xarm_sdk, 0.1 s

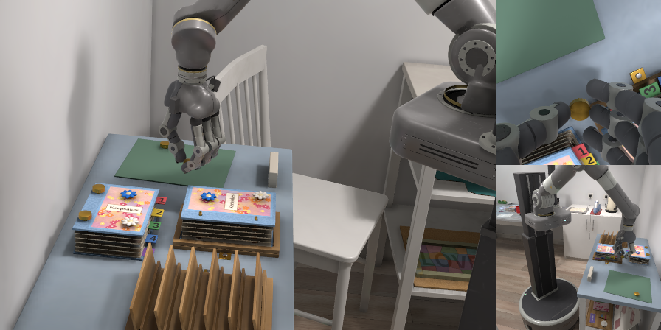R 560 262 106, 0 0 -100, -100 -8 0, 20, tips 0 -21 175, 30 17 177, 0 23 178, -30 17 177. Base. Camera -428 1441 866, 51 -73 -45, -79 -60 7
arm.set_servo_cartesian([560.0, 261.5, 105.8, -179.9, -0.2, -85.6])
arm.set_gripper_position(113)
arm.move_thumb(0.0, -20.9, 175.1)
arm.move_index(30.3, 16.9, 176.9)
arm.move_middle(0.0, 22.7, 178.5)
arm.move_ring(-30.3, 17.0, 177.0)
base.move(0.0, 0.0, 0.0)

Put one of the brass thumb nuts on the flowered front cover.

arm.set_servo_cartesian([515.7, 300.9, 116.9, -180.0, 0.0, -67.6])
arm.set_gripper_position(30)
arm.move_thumb(0.0, -17.1, 173.8)
arm.move_index(30.3, 16.7, 177.0)
arm.move_middle(0.0, 16.4, 176.7)
arm.move_ring(-30.3, 16.8, 177.0)
base.move(0.2, 0.0, 0.0)
